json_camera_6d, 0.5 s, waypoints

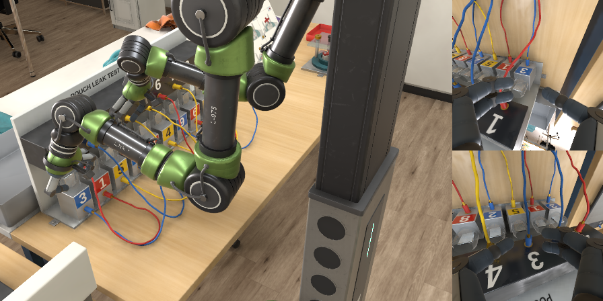R -285 -76 1368, -38 82 43, -43 26 -86, 40, tips 0 -29 130, 12 28 131, -12 28 131. L -381 77 1214, -5 49 87, -58 70 -42, 40, tips 0 29 129, 12 -28 131, -12 -28 131. Base. Camera 971, -2 -81 -58
{"right": {"position": [-0.285, -0.076, 1.368], "rotation": [0.818, 0.517, -0.251, -0.430, 0.260, -0.865], "gripper": 0.040, "thumb": [0.000, -0.029, 0.130], "index": [0.012, 0.028, 0.131], "middle": [-0.012, 0.028, 0.131]}, "left": {"position": [-0.381, 0.077, 1.214], "rotation": [0.813, 0.525, -0.252, -0.580, 0.695, -0.424], "gripper": 0.040, "thumb": [0.000, 0.029, 0.129], "index": [0.012, -0.028, 0.131], "middle": [-0.012, -0.028, 0.131]}, "base": [0.000, 0.000, 0.000]}

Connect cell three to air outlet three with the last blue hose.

{"right": {"position": [-0.161, -0.078, 1.334], "rotation": [0.817, 0.545, -0.189, -0.378, 0.257, -0.890], "gripper": 0.040, "thumb": [0.000, -0.029, 0.130], "index": [0.012, 0.028, 0.131], "middle": [-0.012, 0.028, 0.131]}, "left": {"position": [-0.305, 0.068, 1.140], "rotation": [0.813, 0.523, -0.255, -0.580, 0.697, -0.422], "gripper": 0.040, "thumb": [0.000, 0.029, 0.129], "index": [0.012, -0.028, 0.130], "middle": [-0.012, -0.028, 0.131]}, "base": [0.000, 0.000, 0.000]}
